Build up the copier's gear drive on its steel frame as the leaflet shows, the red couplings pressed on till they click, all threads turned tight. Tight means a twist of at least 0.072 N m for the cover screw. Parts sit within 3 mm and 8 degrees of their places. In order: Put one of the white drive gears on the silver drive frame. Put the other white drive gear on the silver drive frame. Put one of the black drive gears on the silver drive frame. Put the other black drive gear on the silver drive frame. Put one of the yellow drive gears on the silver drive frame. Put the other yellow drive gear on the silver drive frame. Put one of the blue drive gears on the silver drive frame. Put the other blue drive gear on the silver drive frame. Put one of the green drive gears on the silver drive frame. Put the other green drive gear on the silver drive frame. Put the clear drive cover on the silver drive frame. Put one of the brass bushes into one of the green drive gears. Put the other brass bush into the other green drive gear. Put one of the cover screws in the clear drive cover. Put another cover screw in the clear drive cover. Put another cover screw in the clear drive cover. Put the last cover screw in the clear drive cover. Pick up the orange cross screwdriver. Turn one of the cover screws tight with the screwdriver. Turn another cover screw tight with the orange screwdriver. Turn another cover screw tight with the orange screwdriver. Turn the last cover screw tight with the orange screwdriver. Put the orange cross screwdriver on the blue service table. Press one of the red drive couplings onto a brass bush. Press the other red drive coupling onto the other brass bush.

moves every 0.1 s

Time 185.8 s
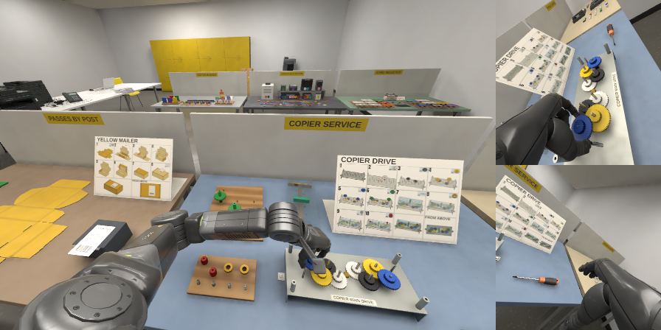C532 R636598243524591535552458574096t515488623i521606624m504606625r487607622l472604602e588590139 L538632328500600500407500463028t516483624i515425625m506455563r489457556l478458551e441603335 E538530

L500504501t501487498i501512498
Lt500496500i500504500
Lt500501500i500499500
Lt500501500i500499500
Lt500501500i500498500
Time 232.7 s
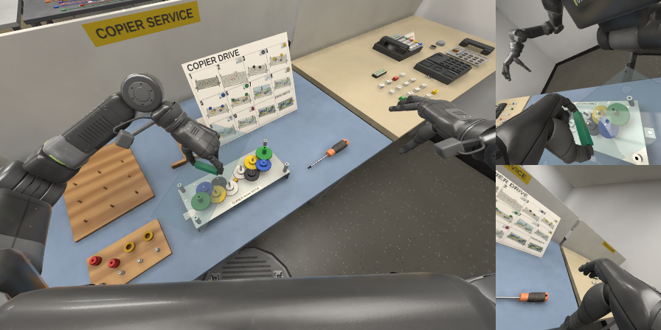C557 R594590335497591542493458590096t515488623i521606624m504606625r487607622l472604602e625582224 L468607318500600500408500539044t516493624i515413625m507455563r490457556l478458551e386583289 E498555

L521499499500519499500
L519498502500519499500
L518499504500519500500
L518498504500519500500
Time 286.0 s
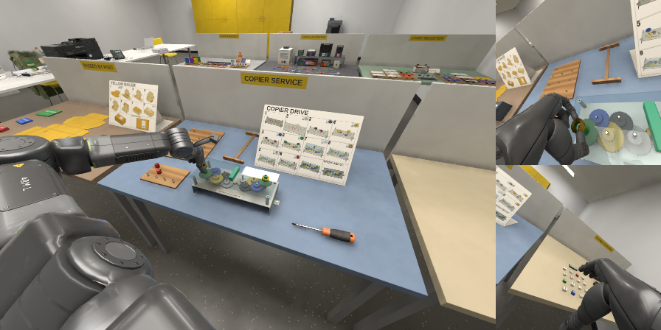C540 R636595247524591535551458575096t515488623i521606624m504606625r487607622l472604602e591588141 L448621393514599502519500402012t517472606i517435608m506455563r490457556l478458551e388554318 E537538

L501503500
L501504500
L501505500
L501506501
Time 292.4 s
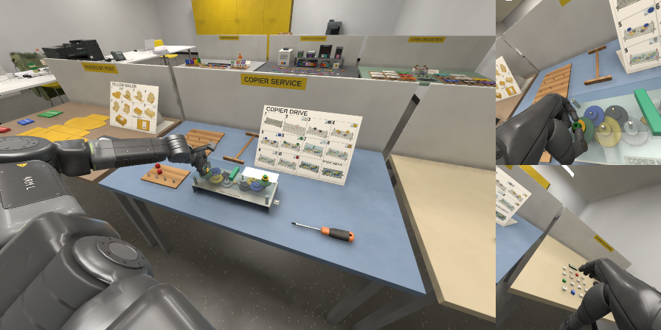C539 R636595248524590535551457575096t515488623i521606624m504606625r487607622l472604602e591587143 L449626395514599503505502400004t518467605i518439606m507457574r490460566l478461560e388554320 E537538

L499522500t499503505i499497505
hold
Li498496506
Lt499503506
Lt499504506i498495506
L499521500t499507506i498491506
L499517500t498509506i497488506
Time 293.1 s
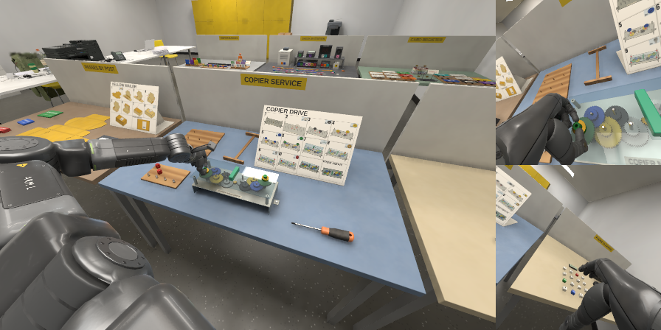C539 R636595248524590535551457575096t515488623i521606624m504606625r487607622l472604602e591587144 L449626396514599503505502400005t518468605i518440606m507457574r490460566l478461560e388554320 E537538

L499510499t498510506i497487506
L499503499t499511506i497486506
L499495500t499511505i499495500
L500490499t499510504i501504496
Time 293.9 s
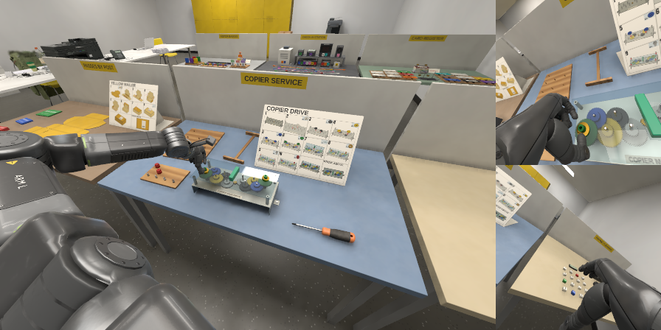C540 R636595247524591535551457575096t515488623i521606624m504606625r487607622l472604602e591588141 L449621393514599501505500400015t517475608i517433608m506457574r490460566l478461560e388551317 E537538

hold
hold
Li500501500
L501501500t499504500i499496500
L501504500t499505500
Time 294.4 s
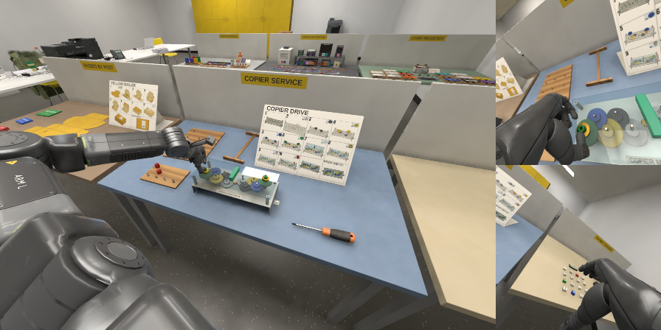C540 R636595247524591535551458575096t515488623i521606624m504606625r487607622l472604602e591588141 L449621393514599501505500400016t517475606i517431608m506457574r490460566l478461560e388551317 E537538

L501508500
L501509500
L501508500499498500500
L500509500500492500500
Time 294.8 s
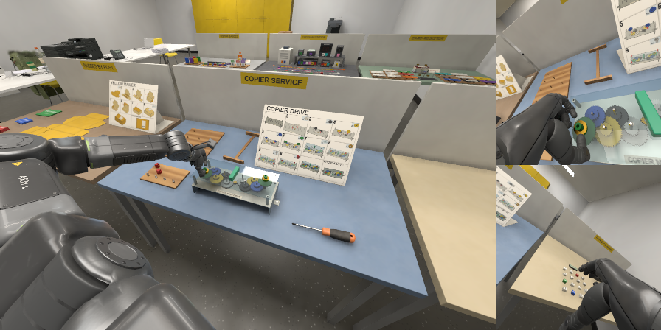C540 R636595247524591535551458575096t515488623i521606624m504606625r487607622l472604602e591588141 L449625393514599501507500400020t516478606i517429608m506457574r490460566l478461560e388552317 E537538

L500511500500486500500
L501508500500489500500
hold
hold
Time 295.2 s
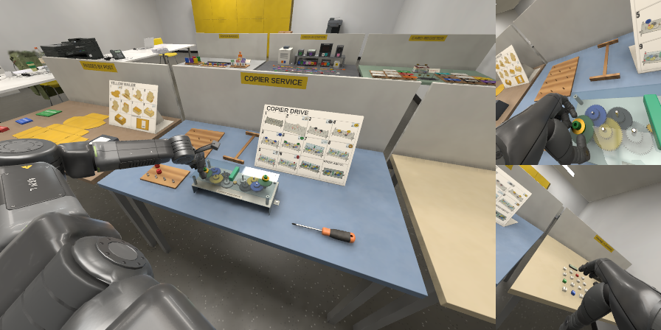C540 R636595247524591535551458575096t515488623i521606624m504606625r487607622l472604602e591588141 L449627393514599503519500402020t516478606i517429608m506457574r490460566l478461560e389556319 E537538

Lt501497500i501503500
Lt501495500i501505500
Li501505500
Li500505500
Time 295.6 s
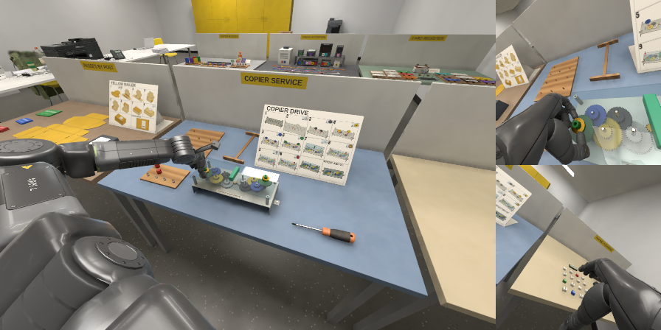C540 R636595247524591535551458575096t515488623i521606624m504606625r487607622l472604602e591588141 L449627393514599503519500402013t517474607i518434608m506457574r490460566l478461560e389556319 E537538

Lt499503500i500505500
Li500503500
Lt500499499i500502498m500500499r500500499
Lt501494498i501504497m500500497r500500497l501500498
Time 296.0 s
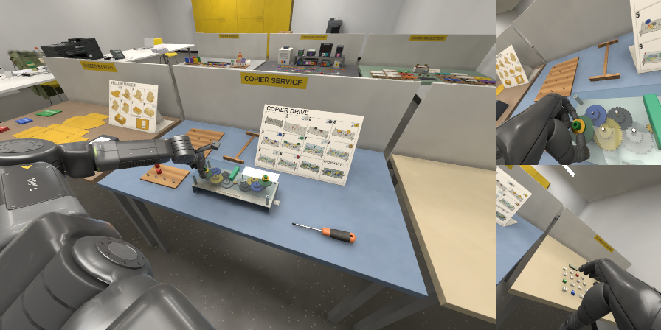C540 R636595247524591535551458575096t515488623i521606624m504606625r487607622l472604602e591588141 L449627393514599503519500402013t517475606i518437608m507457574r490459566l478461560e389556319 E537538

Lt501492498i501506497
Lt500494498m500500497r500500497l501500497
Lt500494498i501508497m500500497r500500497
Lm500500497r500500497l500500498
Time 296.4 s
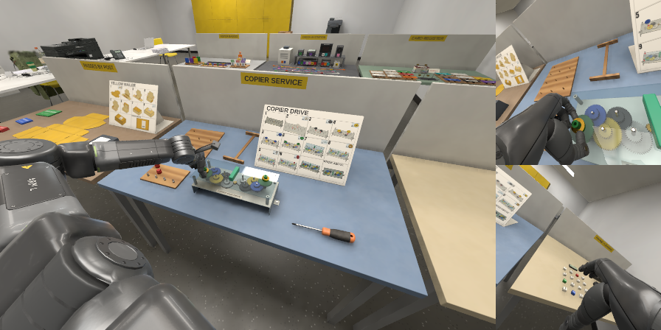C540 R636595247524591535551458575096t515488623i521606624m504606625r487607622l472604602e591588141 L449627393514599503519500402010t517472606i518436608m507457570r490460562l479461556e389556319 E537538

Lm500500497r500500497l500500498
Li501508497m500500497r500500497l500500498
hold
Lm500500497r500499497l500499498
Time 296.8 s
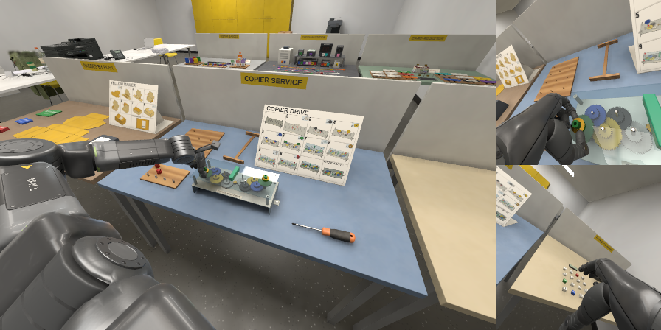C540 R636595247524591535551458575096t515488623i521606624m504606625r487607622l472604602e591588141 L449627393514599503519500402010t517472606i518436608m507457566r491460559l479460554e389556319 E537538

L500501501500496500500
L500502501500488500500
L501502500500482500500m500499498r499499499l500499498
L501503500500480500500
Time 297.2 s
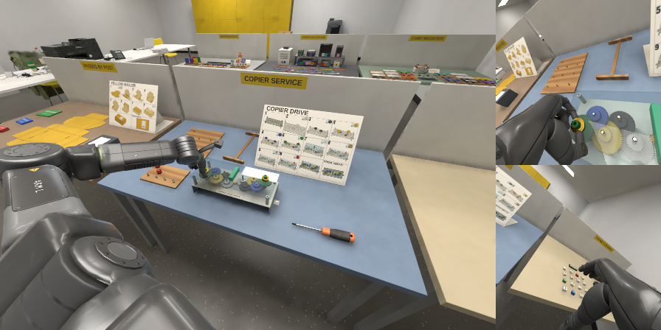C540 R636595247524591535551457575096t515488623i521606624m504606625r487607622l472604602e591588142 L449627393514599505535500406010t515471606i518436608m507456563r490458557l478459552e390559320 E537538

hold
L500503501499503501500t503496498m500499500r500498499
L499503501499514501500
L499503501500518500500
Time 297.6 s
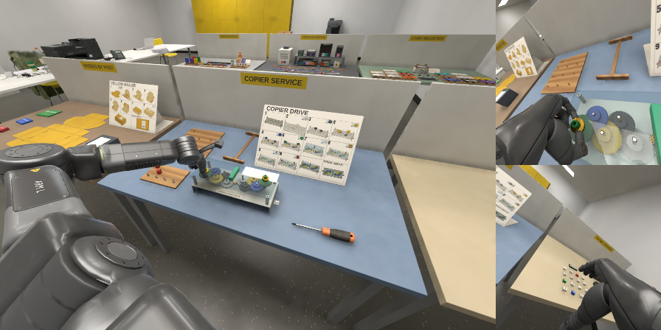C540 R636595247524591535551457575096t515488623i521606624m504606625r487607622l472604602e591588142 L449628393513599504529500404011t516472606i518436608m507455563r490457556l478459551e390559320 E537538

L500503502500520500500
L500503502500520500500
L500503501499516500500
hold
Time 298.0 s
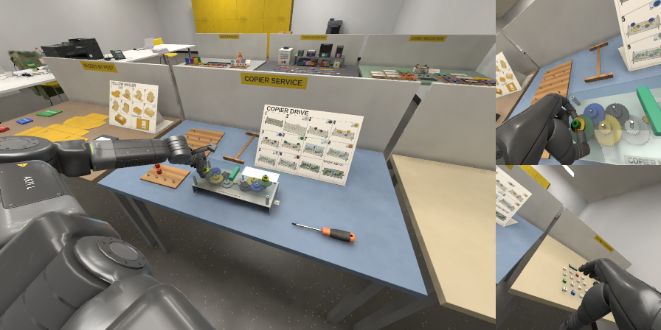C540 R636595247524591535551457575096t515488623i521606624m504606625r487607622l472604602e591588142 L449628393514599501506500400011t519472606i518436607m507455563r490457556l478459551e388554318 E537538

L501502501500503500500
hold
hold
Lt498496498i501506498
L501500501t499499499i500502499
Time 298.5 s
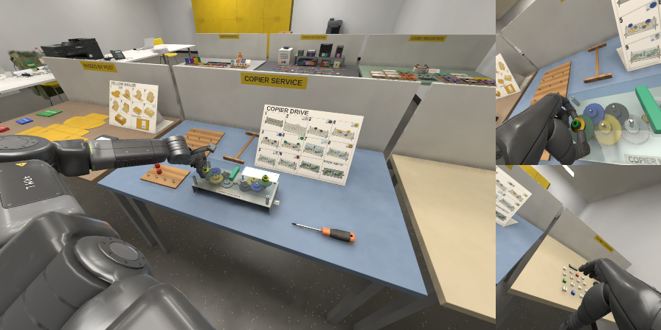C540 R636595247524591535551457575096t515488623i521606624m504606625r487607622l472604602e591588142 L449628393514599501505501400011t519472606i518436607m507455563r490457556l478459551e388553318 E537538

L502494501t500501500i500499500
L502489501t500502500i500499500
L501490501t500502500i500499500
Lt500503500i500498500
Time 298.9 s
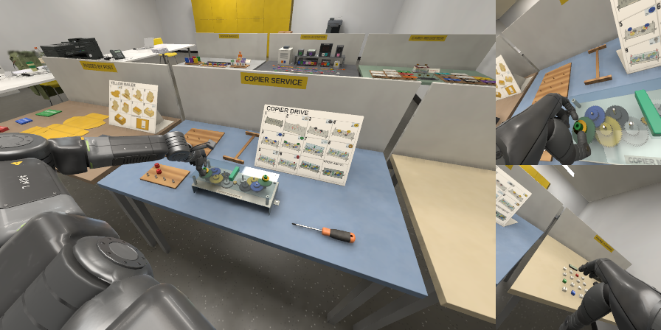C540 R636595247524591535551458575096t515488623i521606624m504606625r487607622l472604602e591588141 L449625393514599501505500400015t520474607i518435608m507455563r490457556l478459551e388552317 E537538

Lt498503500i499495500m500501504r500502504l500500502
Lt498496500i500503500m500501511r500503510l501502509
L501500501
Lr500501506
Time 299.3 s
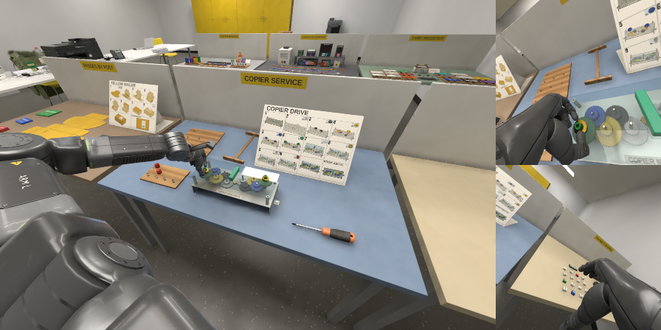C540 R636595247524591535551458575096t515488623i521606624m504606625r487607622l472604602e591588141 L449625393514599501505500400011t518472607i518436608m507456573r490460565l479461559e388552317 E537538

Lt500496500i500502500
hold
Lt500500499
Lt500500499i501503499r500500499l500500499
Li500501500r499500500l500501500
Li500502500r499500500l500501500
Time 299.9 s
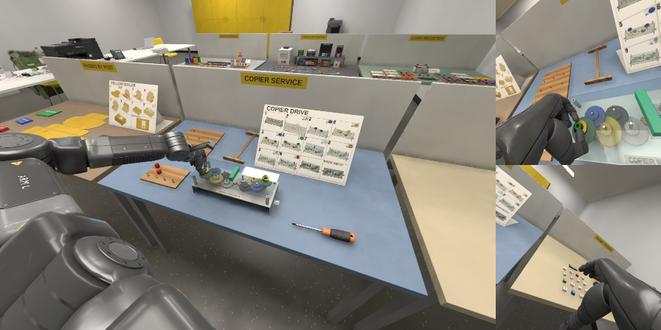C540 R636595247524591535551458575096t515488623i521606624m504606625r487607622l472604602e591588141 L449625393514599501505500400007t518469606i518439608m507456574r490460566l479461559e388552317 E537538

L501501500t500499500i500499500r500500501
L501502500i500499500
Ll500499500
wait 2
L500502501
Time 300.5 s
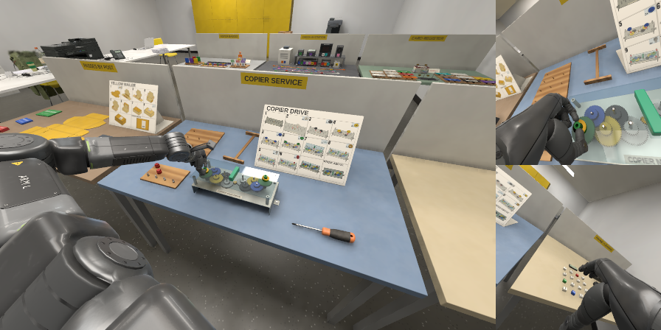C540 R636595247524591535551458575096t515488623i521606624m504606625r487607622l472604602e591588141 L449625393514599501505500400006t518468606i518438607m507456574r490460567l478461560e388552317 E537538

L500505501
L500507501i499499501
L501509500t500500501
L500512500i499498503
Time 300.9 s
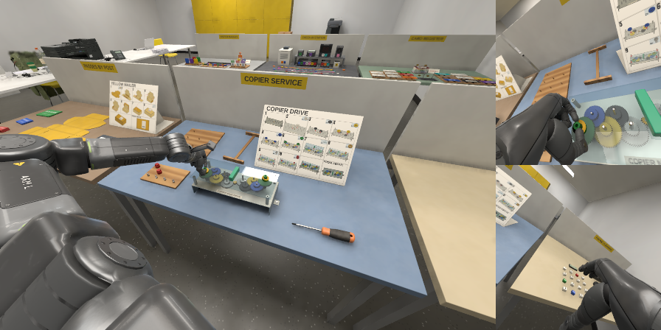C540 R636595247524590535551457575096t515488623i521606624m504606625r487607622l472604602e591588142 L449626394514599502505501400005t518468605i518439606m507456574r490460567l478461560e388553318 E537538

L500515500
L500517500
L500519500t499501502i499497504
L500520500
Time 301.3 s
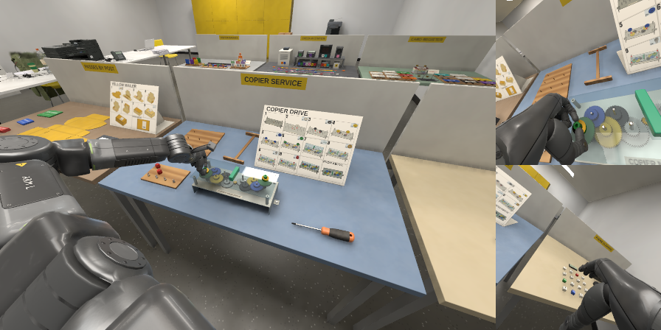C539 R636595248524590535551457575096t515488623i521606624m504606625r487607622l472604602e591587143 L449627395514599503505502400005t518467604i518438607m507456574r490460567l478461560e388554319 E537538

L500521500t499501503i499497505
L500519500
L500520500t499502504i499497504
hold
Lt499503504i499496504
Lt499503505
hold
Lt499504506i499496505
